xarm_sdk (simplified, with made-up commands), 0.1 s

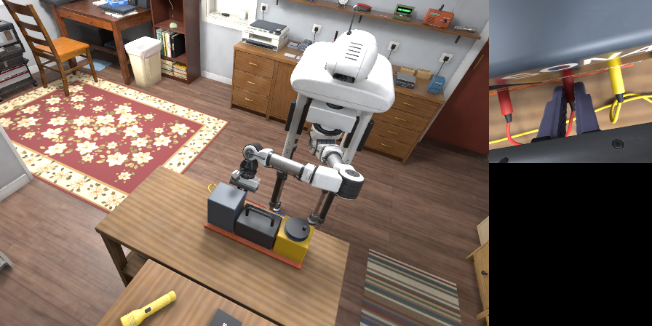R 640 -253 921, 42 -2 -91, -6 -100 0, 11. Base. Camera 1337 -60 1807, -71 -20 -68, -34 94 9
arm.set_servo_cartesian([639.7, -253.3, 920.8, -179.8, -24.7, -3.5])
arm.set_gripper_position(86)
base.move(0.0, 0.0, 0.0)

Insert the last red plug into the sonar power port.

arm.set_servo_cartesian([639.0, -252.2, 921.0, -179.8, -24.7, -3.5])
arm.set_gripper_position(233)
base.move(-0.2, 0.0, 0.0)
